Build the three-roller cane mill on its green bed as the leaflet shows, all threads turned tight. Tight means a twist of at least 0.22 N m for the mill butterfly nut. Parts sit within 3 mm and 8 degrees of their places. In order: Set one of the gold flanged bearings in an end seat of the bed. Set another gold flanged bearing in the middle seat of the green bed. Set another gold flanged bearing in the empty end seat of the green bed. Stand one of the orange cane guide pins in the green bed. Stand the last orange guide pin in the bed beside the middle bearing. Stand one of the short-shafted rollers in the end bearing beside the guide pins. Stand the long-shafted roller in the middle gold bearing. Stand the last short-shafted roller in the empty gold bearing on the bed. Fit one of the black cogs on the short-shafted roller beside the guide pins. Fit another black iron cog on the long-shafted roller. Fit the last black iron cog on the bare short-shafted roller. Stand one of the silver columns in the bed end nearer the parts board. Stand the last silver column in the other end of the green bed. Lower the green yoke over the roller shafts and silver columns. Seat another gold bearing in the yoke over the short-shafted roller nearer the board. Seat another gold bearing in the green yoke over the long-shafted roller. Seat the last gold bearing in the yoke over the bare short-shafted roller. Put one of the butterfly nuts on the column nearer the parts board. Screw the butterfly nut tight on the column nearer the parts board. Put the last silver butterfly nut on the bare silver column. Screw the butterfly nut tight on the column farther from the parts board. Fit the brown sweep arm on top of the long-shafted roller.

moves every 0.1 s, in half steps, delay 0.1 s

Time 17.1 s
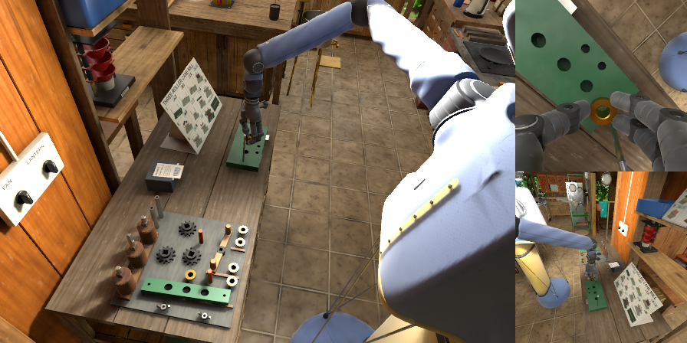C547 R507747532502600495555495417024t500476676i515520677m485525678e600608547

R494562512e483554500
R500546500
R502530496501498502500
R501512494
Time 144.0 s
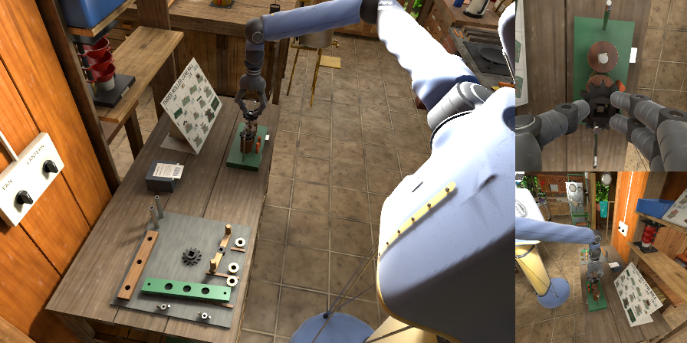C547 R507727551501600498599498485024t500474676i515520677m485521678e609606549

R502528496e483512497
R502518496
R502504496
hold
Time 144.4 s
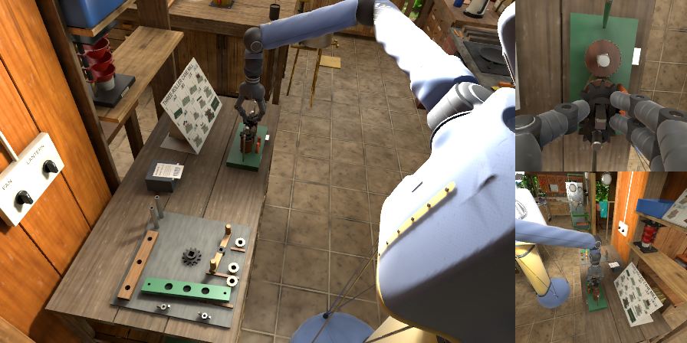C547 R507733551502600498599498485024t500474676i515520677m485521678e608607549

hold
hold
R500496497
R499500496
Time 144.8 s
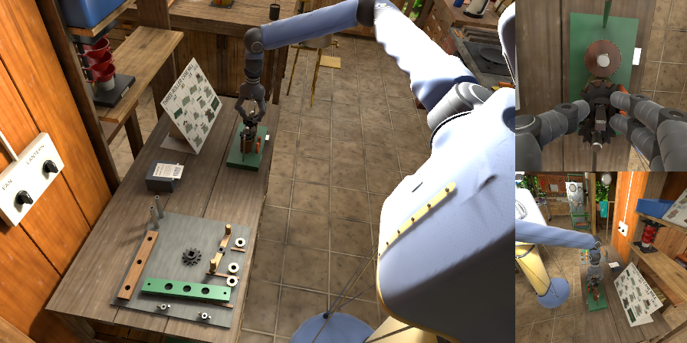C547 R507733551502600498599498485024t500474676i515520677m485521678e608607549

R498504494
R499506496
R500506497
R503504498
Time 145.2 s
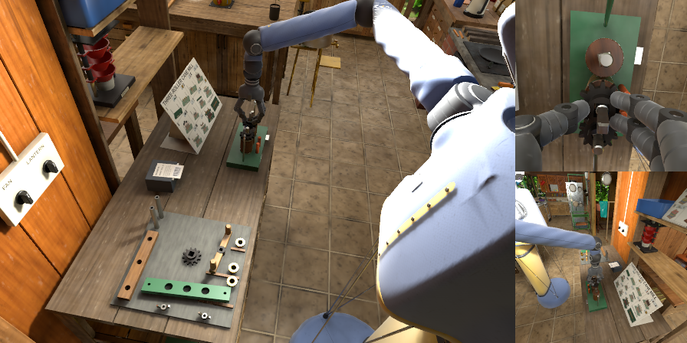C547 R507736551502600498599498485024t500474676i515520677m485521678e606608549

R503504498
R503506498
R500506497
R500506497
